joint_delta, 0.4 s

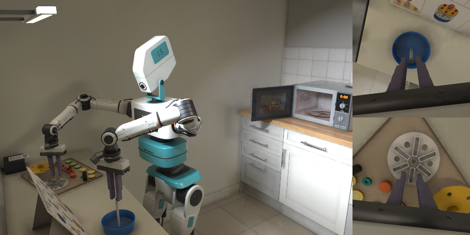R joints 106 51 -122 83 -77 72 -19, 518 -356 51, 0 0 -100, 73 -69 0, 28. L joints 127 38 -133 94 -61 72 61, 491 246 152, 0 0 -100, 35 -94 0, 22. Torso joints 387. Base. Camera 1006 1203 778, -64 -72 -27, -74 67 -3

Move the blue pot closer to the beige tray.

R500500500500500499500500 L473512523505472503513500 B500500500
